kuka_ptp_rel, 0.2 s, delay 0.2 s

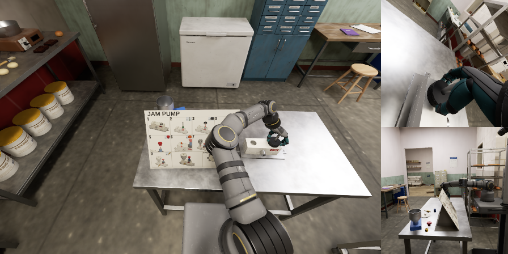R joints -23 82 -78 77 42 68 77, 488 -248 896, 0 -1 -100, -48 -88 1, 45, tips 2 11 103, 22 67 105, 7 69 105. Torso joints 578. Base. Head 2 50. Camera 18 161 1546, 64 2 -77, 3 -100 0

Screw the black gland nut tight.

PTP_REL {A1 4.96, A2 0.73, A3 0.54, A4 -7.81, A5 0.47, A6 7.15, A7 8.67}
GRIP(28.3)
SET_thumb({thumb_x 3.5, thumb_y 0.1, thumb_z -0.4})
